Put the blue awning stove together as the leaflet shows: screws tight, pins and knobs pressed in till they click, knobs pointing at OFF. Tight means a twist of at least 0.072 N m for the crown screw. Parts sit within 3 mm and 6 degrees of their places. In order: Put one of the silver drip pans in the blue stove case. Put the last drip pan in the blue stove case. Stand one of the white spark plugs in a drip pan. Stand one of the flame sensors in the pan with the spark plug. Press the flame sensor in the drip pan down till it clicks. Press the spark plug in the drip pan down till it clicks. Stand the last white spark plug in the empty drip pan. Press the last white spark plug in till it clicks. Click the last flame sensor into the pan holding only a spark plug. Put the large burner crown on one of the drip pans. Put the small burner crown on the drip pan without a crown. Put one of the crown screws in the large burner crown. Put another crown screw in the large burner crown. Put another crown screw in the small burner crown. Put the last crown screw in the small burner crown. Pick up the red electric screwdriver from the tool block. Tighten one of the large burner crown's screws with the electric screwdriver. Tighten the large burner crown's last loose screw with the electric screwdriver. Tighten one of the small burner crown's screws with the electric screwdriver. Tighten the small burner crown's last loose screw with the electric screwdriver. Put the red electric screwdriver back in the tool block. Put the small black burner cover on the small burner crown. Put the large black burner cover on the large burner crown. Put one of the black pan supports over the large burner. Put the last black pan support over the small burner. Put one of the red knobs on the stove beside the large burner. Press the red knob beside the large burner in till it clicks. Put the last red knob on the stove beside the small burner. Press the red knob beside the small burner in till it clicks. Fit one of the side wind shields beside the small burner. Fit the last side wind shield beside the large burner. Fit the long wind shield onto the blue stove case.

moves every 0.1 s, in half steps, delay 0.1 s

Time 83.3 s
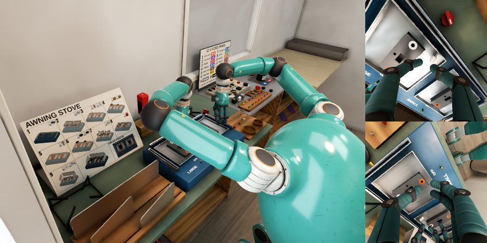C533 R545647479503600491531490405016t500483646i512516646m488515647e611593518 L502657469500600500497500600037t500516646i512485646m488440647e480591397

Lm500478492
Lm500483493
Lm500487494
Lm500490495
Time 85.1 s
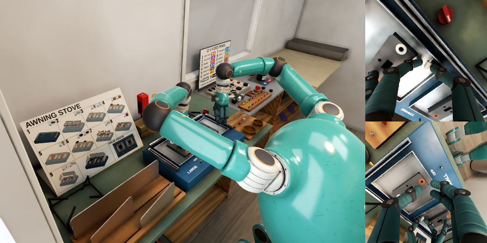C533 R545647479503600491531490405016t500483646i512516646m488515647e611593518 L501664472500600500499500600056t500516645i512485646m488401632e481594401

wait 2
Lt500492497i500505498m500498498
Lm500497498
Lt500492497i500505498
Lt500493497i500505498
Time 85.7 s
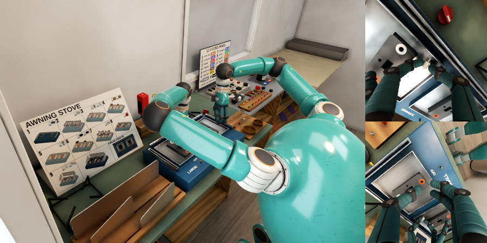C533 R545647479503600491531490405016t500483646i512516646m488515647e611593518 L501664472500600500499500600051t500511644i512488645m488398629e481594401

Lt500492496i500505498
Lt500492496
Lt500493496m500499499
Lt500493496
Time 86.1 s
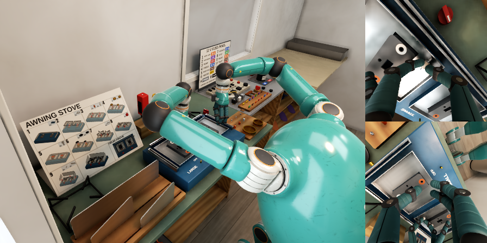C533 R545647479503600491531490405016t500483646i512516646m488515647e611593518 L501664472500600500499500600046t500506641i512489645m488396628e481594401

hold
Lt500494497
hold
hold
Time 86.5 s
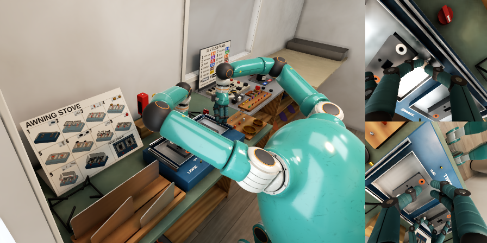C533 R545647479503600491531490405016t500483646i512516646m488515647e611593518 L501664472500600500499500600047t500505641i512488645m488395627e481594401

L500496500
L500490500
L500488500
L500490500
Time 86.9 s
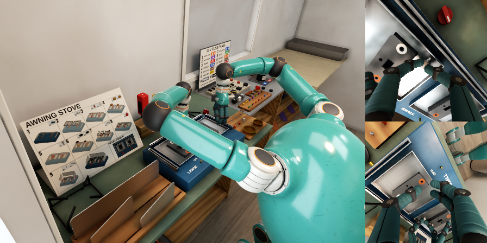C533 R545647479503600491531490405016t500483646i512516646m488515647e611593518 L501663472500600500499500600046t500505641i512488645m488395627e481593401

L500494500
hold
hold
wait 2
L498482498
